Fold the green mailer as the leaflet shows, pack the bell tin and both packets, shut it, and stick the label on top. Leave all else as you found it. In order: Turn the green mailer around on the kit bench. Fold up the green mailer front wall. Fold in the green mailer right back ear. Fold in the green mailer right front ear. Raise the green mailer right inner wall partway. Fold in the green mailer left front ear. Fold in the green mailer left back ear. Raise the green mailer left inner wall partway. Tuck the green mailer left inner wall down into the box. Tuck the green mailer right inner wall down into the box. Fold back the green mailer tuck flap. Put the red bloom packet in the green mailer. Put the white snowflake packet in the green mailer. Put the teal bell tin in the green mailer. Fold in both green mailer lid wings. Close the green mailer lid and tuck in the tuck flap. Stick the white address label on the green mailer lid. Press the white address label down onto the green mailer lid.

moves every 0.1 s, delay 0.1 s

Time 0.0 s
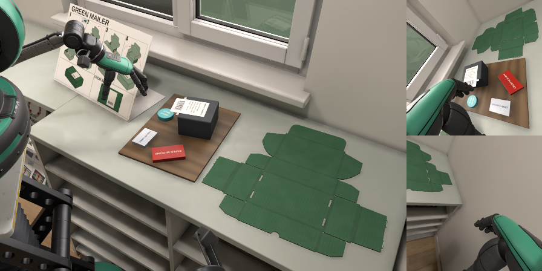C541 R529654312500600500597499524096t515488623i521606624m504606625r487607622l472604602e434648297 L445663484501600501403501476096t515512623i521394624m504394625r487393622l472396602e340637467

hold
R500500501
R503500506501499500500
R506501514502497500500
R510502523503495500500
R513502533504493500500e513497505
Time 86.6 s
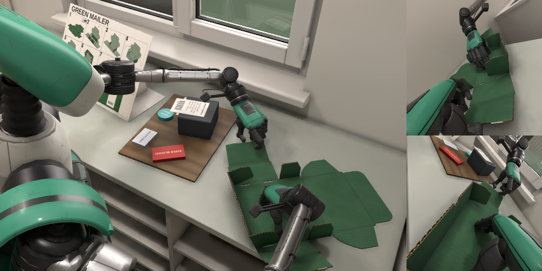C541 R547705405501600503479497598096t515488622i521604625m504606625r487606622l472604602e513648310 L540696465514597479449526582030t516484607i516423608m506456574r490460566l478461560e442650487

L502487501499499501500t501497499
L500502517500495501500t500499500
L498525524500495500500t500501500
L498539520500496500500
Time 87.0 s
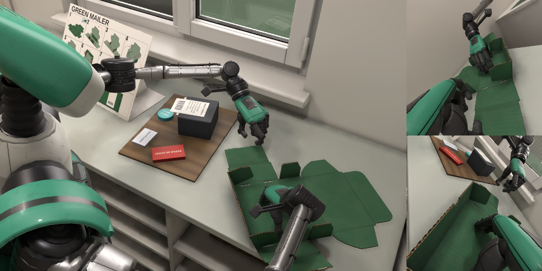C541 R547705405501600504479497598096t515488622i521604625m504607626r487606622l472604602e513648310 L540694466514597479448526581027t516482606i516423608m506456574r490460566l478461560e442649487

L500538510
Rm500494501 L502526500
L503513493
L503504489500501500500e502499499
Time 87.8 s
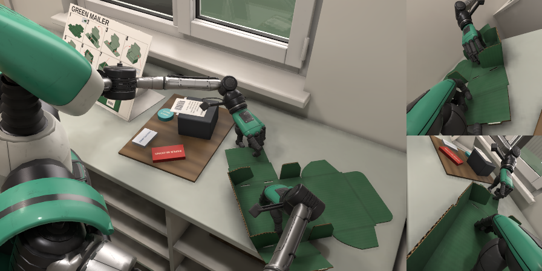C541 R547705406501600504479497598096t515488622i521604625m504602625r487606622l472604602e513648310 L540705466515596477449528581030t515485607i516423608m506456574r490460566l478461560e443654484

Rm499500502 L504467477490507495500
Rm500500502 L505463477489508495500
Rm500500502 L505460472489510495500
Rm500501502 L506463464490512496500t500499500e515493491
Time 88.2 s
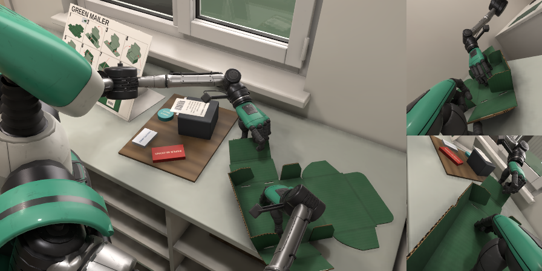C541 R548705405501600504479497598096t515489623i521604625m504603625r487606622l472604602e513648310 L541688453519589459463545582028t516482606i516423608m506456574r490460566l478461560e445653483

L507471457491513497500e520493486
Rm499502501 L505478471496513499500
Rm499503501 L499480501504512502500
L497478518510509503500
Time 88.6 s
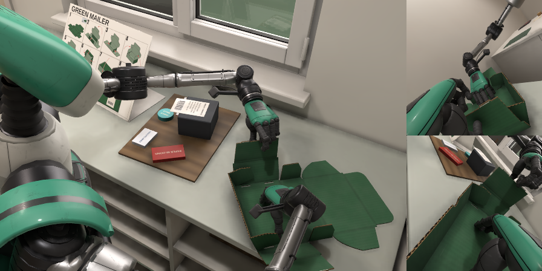C541 R548705405501600504479496598096t515490623i521604625m504603626r487606622l472604602e513648309 L542678442513586451478550584027t516482606i516423608m506456574r490460566l478461560e451650478

Rt501502500m499504500 L498476515513505503500
L502481499514501503500t500501500
Rm499505500 L505491482515500504500
L511501478515500501500
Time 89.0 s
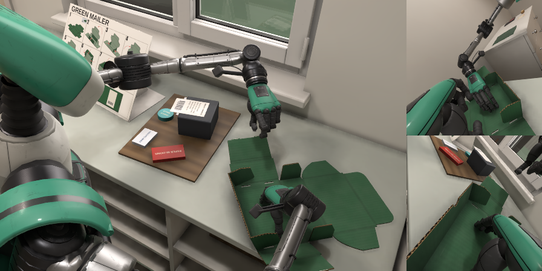C541 R548705405501600503479497598096t515490622i521604625m504604625r487606622l472604602e513648310 L541669443506595471481530594028t516483606i516423608m506456574r490460566l478461560e456639478

Rm499505501 L518508488515499495500
Rm499506501 L522512499514498491500
L523513502513498490500e505494496
L523514502513498490500e505494495
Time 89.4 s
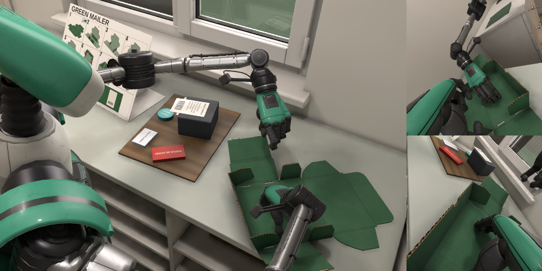C541 R548705405501600503479497598096t515490622i521604625m504604626r487606622l472604602e513648310 L548672441514598489482513597028t516483607i516423608m506456574r490460566l478461560e458637475

Rm499507500 L524513501513498489500
L519510500510499491500
Rm499508499 L510507501
hold
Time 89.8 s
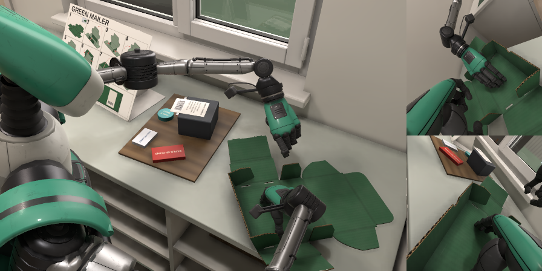C541 R548705405501600504479497598096t515490622i521604625m504605626r487606622l472604602e513648310 L557676442527596506480500598028t516483607i516423608m506456574r490460566l478461560e460635472

Rm499508499
L501501501
hold
hold
hold
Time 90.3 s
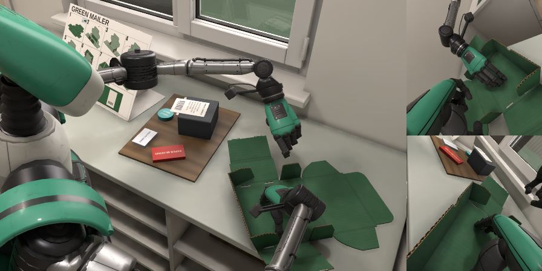C541 R548705405501600503479498598096t515490622i521604625m504608625r487606622l472604602e513648310 L556676442528596505480500598028t516483607i516423608m506456574r490460566l478461560e460635473

hold
Rm499504500
hold
Rt502502500
Rm499503501
hold
hold
hold
Rm499502501
hold
hold
hold
Rm499501500
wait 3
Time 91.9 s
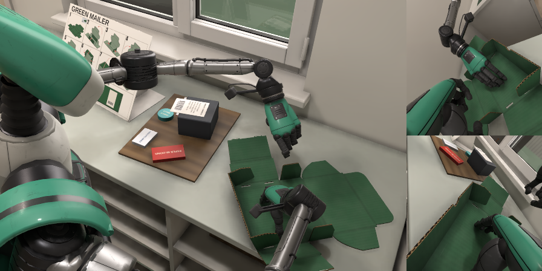C541 R548705405501600503479497598096t515490622i521604625m504608625r487606622l472604602e513648310 L556676442527596505480500598028t516483607i516423608m506456574r490460566l478461560e460635473

R499513499m499500501
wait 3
L500506508495494502500
Rm500499502 L498511516491488504500
L497514520489486505500
Rt501502501 L498513519488486505500
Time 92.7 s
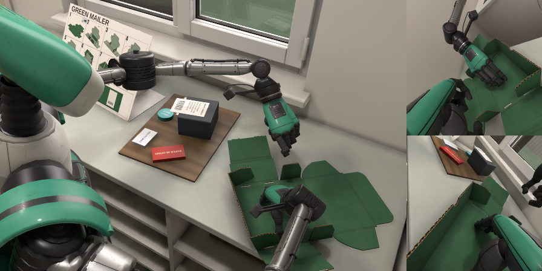C541 R548705405501600503479497598096t516490622i521604625m504608625r487606622l472604602e513648310 L555679445524597500470507595028t516483607i516423608m506456574r490460566l478461560e457639476

L497513520488486505500
Rm499499501 L496514521488486505500
Rm499499501 L493518523488486505500
L490523527489488505500
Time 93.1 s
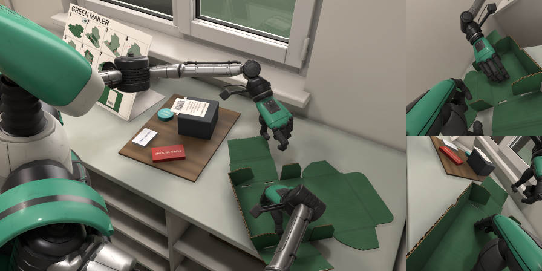C541 R548705405501600503479497598096t516489622i521604625m504607625r487606622l472604602e513648310 L553684453518597487450521584028t516483607i516423608m506456574r490460566l478461560e451644480

L483529529493494503500e481513513
L477533530497500501500
L474536531499503501500
L476535528499504501500
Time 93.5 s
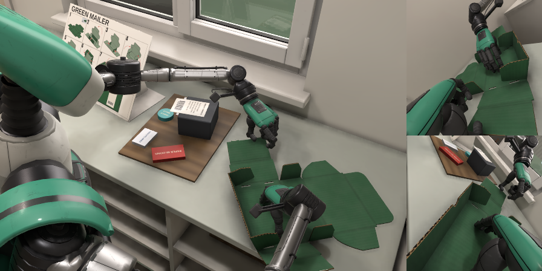C541 R548705405501600503479497598096t515489622i521604625m504607625r487606622l472604602e513648310 L544696465516597480444526578028t516483607i516423608m506456574r490460566l478461560e443650485

L485526517
L495516507
L501511501
L502510500i500501500
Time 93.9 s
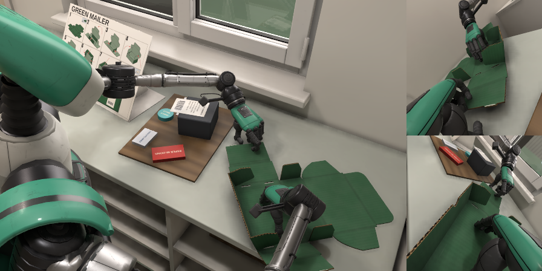C541 R548705405501600503479497598096t515489622i521604625m504607625r487606622l472604602e513648310 L539705471515596478446526580028t516483607i516423608m506456574r490460566l478461560e442653485

L502507500
hold
L501504500500501500500t499500500
Rm500498501
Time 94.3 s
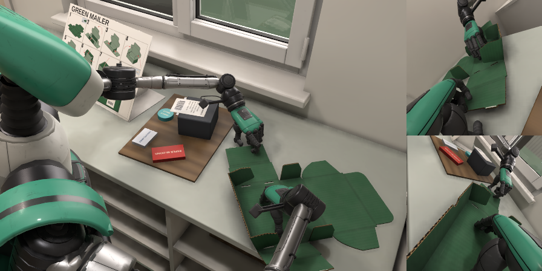C541 R548705405501600503479497598096t515489622i521604625m504607625r487606622l472604602e513648310 L539707471515597479446526580028t516483606i516424608m506456574r490460566l478461560e442654484

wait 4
Lt499501500
hold
hold
Rt502503500
hold
hold
Rm500497502
Rt502502501
hold
hold
Rm500497502 L503504496
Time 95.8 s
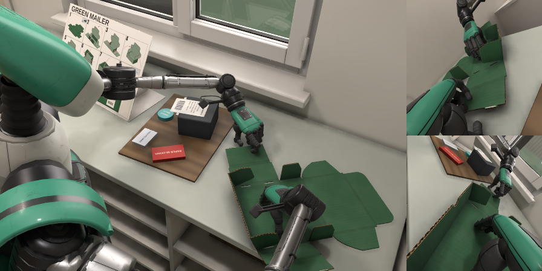C541 R548705405501600503479497598096t515489622i521604625m504607625r487606622l472604602e513648310 L539707471515597479446526580028t516483606i516424608m506456574r490460566l478461560e442654484

L504504492t499501501
Rt503503501 L504504489
L503504490
Lt501501500
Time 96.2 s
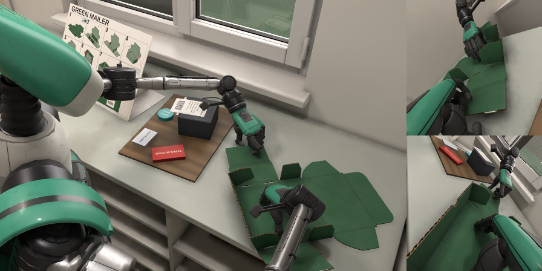C541 R548705405501600503479497598096t515489622i521604625m504606625r487606622l472604602e513648310 L539707468515597479446526580028t514483607i516424608m506456574r490460566l478461560e442654484

L502502497
L502494498
L502485498t503500500
L502478495500501500500t501499500e498489507
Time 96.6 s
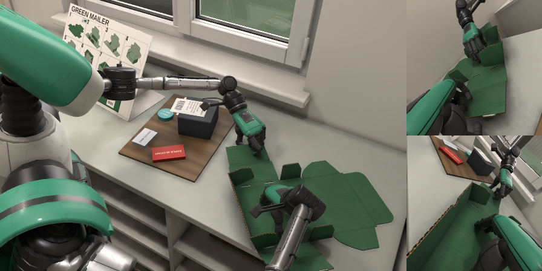C541 R548705405501600503479497598096t516489622i521604625m504606626r487606622l472604602e513648310 L540704467515597479446526580029t516484607i516424608m506456574r490460566l478461560e442653485

L502477491500503500500e501488505
L503477485500505500500e505490502
Rm500497501 L504480484500506500500
L502485496499502501500
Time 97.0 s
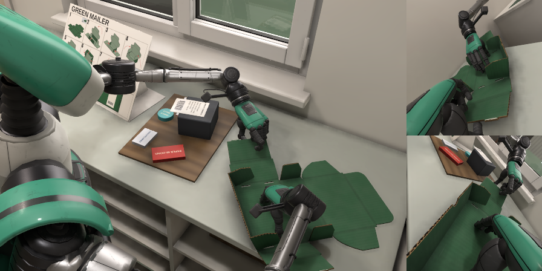C541 R548705405501600503479497598096t516489622i521604625m504606626r487606622l472604602e513648310 L540694461514597478452526584028t516483607i516424608m506456574r490460566l478461560e443649486

L500492512499497501500
Rm499497501 L498513522500494500500
L498534523500495500500
L499540515
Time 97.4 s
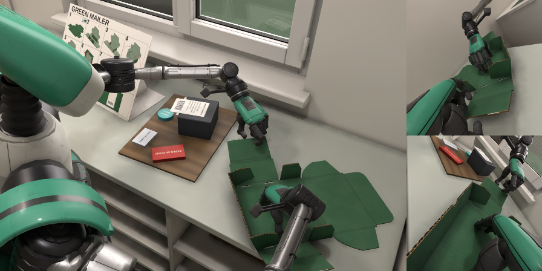C541 R548705405501600503479497598096t516489622i521604625m504606625r487606622l472604602e513648310 L539696467515597479447526581028t516483607i516424608m506456574r490460566l478461560e441649487

L501533505
Rt503503500 L502520496
L503508491
L503501487500502500500
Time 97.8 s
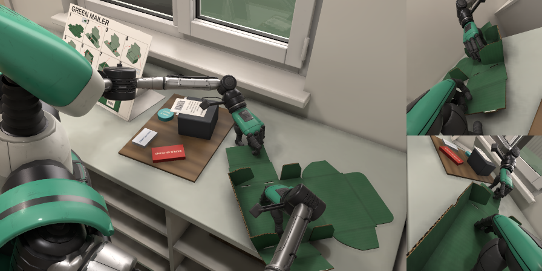C541 R548705405501600503479497598096t516489622i521604625m504607625r487606622l472604602e513648310 L539707468515597478446526580028t516483607i516424608m506456574r490460566l478461560e442654484

L503499485500504500500
Rm499497502 L503490487497504498500
L503479488493504496500e500496503
L502470487491505495500
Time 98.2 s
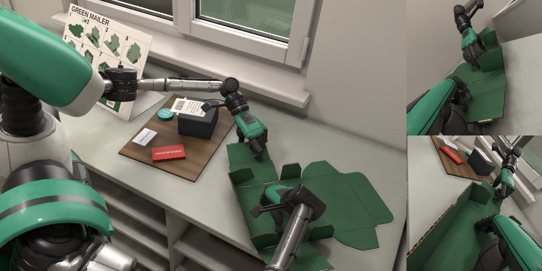C541 R548705405501600503479497598096t516489622i521604625m504607625r487606622l472604602e513648310 L540702461516595473452531582028t516483607i516424608m506456574r490460566l478461560e443654484

L503465483490507495500
Rm499496502 L504462475489510495500
L505461467489512496500
L507467461490513497500
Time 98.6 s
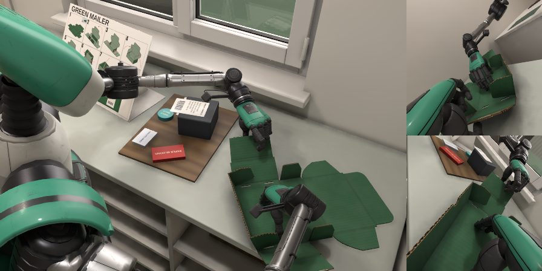C541 R548705405501600503479497598096t516489622i521604625m504607625r487606622l472604602e513648310 L541686450518589457466547582028t516483607i516424608m506456574r490460566l478461560e446652482

L507474461493513498500
L502479486500512500500
L497479512507511502500t500499499
L496478518512507503500e510471502
